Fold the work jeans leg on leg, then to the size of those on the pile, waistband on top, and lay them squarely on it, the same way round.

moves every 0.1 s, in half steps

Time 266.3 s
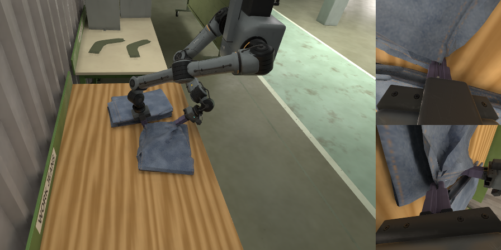C540 R510741540425566495439427468004e512677616 L466750537523597510408524469004e510640509

L498488500512500504500
L498486500514500504500
L496484499516500504500
L496482501517500507500
L498482502517500507500
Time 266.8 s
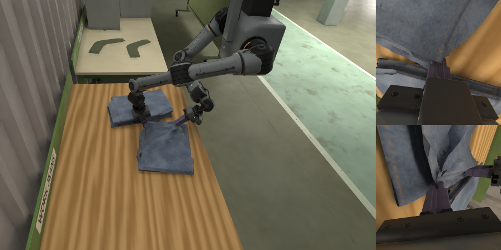C540 R510741540425566495439427468004e512677616 L465746537518596522407524472004e509636495

L498482500516500504500
L498484502514500504500e506502460
L496488501510500503500
L498494500506500501500
hold
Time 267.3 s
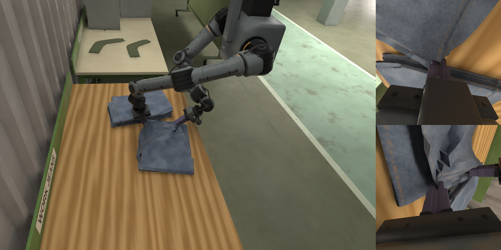C540 R510741540425566495439427468004e512677616 L464742537515594532406523475004e510636485

hold
hold
R500502502496498501500 L500506502496500501500
R500506502494498501500 L498514502494500501500
R499508504492500501500 L497518504492498501500
